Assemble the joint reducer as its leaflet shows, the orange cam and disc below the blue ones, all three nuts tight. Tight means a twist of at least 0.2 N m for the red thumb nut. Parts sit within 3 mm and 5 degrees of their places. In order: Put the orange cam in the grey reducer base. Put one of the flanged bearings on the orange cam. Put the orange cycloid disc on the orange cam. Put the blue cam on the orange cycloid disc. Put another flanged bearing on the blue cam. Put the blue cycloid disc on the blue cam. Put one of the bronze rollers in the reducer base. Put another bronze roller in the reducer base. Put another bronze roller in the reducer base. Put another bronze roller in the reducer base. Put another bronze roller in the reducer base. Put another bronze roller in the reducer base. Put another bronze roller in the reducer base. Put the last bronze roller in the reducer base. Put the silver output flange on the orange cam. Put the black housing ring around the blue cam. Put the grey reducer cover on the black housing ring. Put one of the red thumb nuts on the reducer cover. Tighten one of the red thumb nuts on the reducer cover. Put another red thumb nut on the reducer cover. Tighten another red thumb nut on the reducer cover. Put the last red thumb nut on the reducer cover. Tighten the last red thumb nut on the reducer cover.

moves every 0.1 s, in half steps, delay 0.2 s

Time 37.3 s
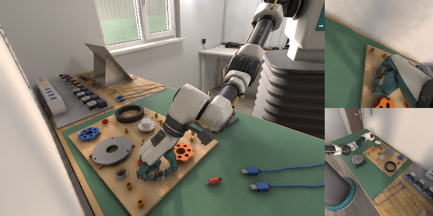C529 R491598331500600500406500466016t517525607i517567608m506543574r490540566l478539560e570550398

Rt500501499i501496498m500500497r500500497l501500497
hold
Rt500504499i500496499m500500497r500500497
R503492501i500496499m500500497r500500497l500500498
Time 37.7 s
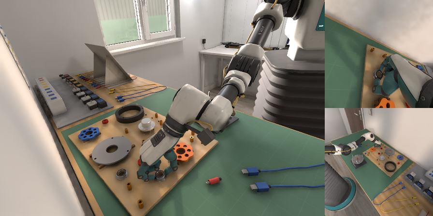C529 R491598331500600500406500466016t517525606i518566608m506544572r490540564l479539558e570550398

R503478501m500500497l500500498
R503458501i501495498m500500497r500500497l500500498
R503434503t501503500i501495499m500500497r500500497l501501498
R506416500m500500497l501501498
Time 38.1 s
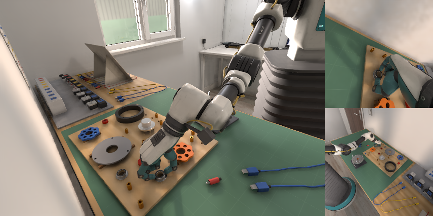C529 R491595331500600500406500466013t517526606i517565607m506544568r490540561l479540555e570550398

R522404484t500503499r500501498l500501498
R541408473m500501498
R572432483
R599462510r500501499
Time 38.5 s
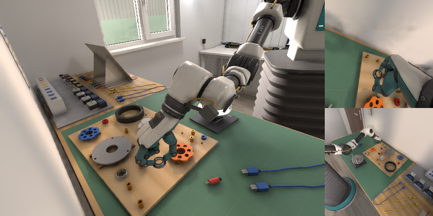C529 R495577328500600499406500466012t518527607i518565608m506544565r490541558l478541553e570548396

R611484537502500499500
R605488552502496499500
R588490552502484499500
R568492544502470499500
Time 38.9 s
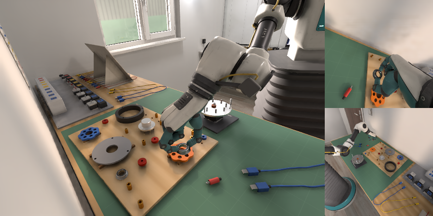C529 R513572332499600500406499466013t517527607i518565608m506545565r490542558l478541552e580560401

R559496541502462499500
R556496540501458497500
R556494539501458497500
R556494540500458500500
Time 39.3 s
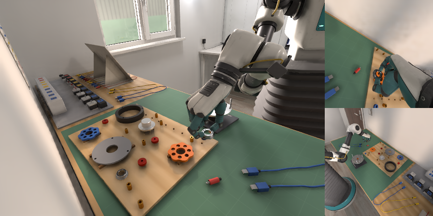C529 R527571341499600500415499447013t517527607i518565608m506545565r490542557l478541552e583569412

R558494539500458500500
R558494539501458497500
R556494540501458497500
R554494538499458498500
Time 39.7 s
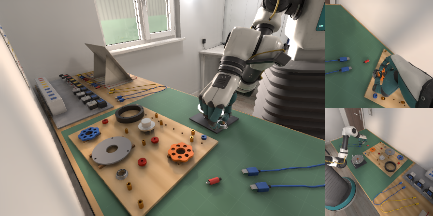C529 R538571349499600500434499425013t517527607i518565608m506545565r490542557l478541552e582573424

R551494537500460500500
R547494532500464500500
R532496518501478497500
hold
